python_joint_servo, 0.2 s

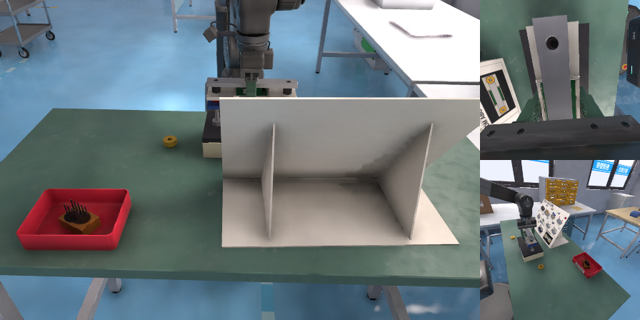R joints -6 18 95 1 69 -78, 457 -23 125, -2 1 -100, -99 11 2, 56. Torso joints 328. Base. Camera 1194 -120 485, -81 8 -58, 9 100 1
arm.servo_j([-0.100, 0.310, 1.654, 0.010, 1.197, -1.360])
arm.gripper.move(0.056)
torso.move(0.328)
base.move(0.000, 0.000, 0.000)

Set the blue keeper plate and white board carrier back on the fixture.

arm.servo_j([-0.101, 0.314, 1.664, 0.006, 1.182, -1.351])
arm.gripper.move(0.040)
